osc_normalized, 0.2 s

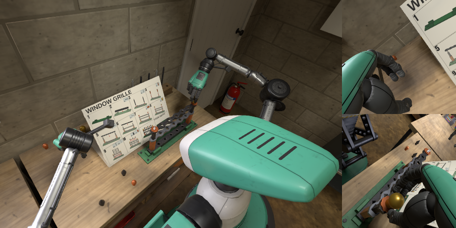R 437 -338 226, 0 2 -100, -27 96 2, 30, tips 15 25 124, 24 69 125, 6 70 126, -9 40 66, -21 39 60. L 523 235 213, 1 -2 -100, -100 1 -1, 39, tips 15 -20 124, 24 -74 126, 7 -74 125, -10 -40 66, -21 -39 59. Base. Camera 98 322 815, 41 -57 -71, -71 -69 15

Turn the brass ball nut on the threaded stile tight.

[0.004, 0.003, 0.000, 0.008, -0.014, 0.620, 0.38, 0.000, 0.000, 0.000, 0.000, 0.000, 0.000, 0.000, 0.000, 0.000, 0.000, 0.000, 0.000, 0.000, 0.000, 0.000, 0.000, 0.000, 0.000, 0.000, 0.000, 0.000, 0.18, 0.000, 0.000, 0.000, 0.000, 0.000, 0.000, 0.000, 0.000, 0.000, 0.000, 0.000, 0.000, 0.000, 0.000, 0.000, 0.000, 0.000, 0.000]
